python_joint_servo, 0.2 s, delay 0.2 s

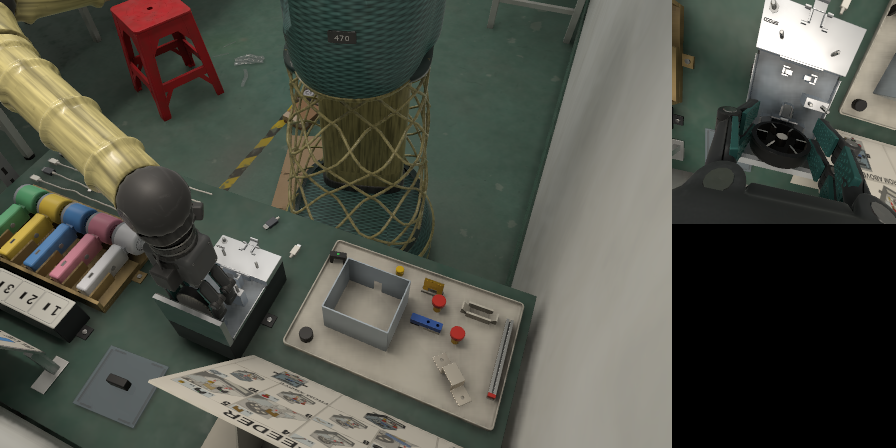R joints 105 39 72 100 99 79 -107, 798 -138 129, 0 0 -100, 25 97 0, 71. Torso joints 609. Base. Camera 1140 167 815, -59 -13 -79, -17 98 -4
arm.servo_j([1.837, 0.678, 1.249, 1.747, 1.722, 1.374, -1.863])
arm.gripper.move(0.071)
torso.move(0.609)
base.move(0.000, 0.000, 0.000)

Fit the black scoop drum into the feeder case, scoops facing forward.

arm.servo_j([1.822, 0.676, 1.238, 1.750, 1.705, 1.353, -1.856])
arm.gripper.move(0.062)
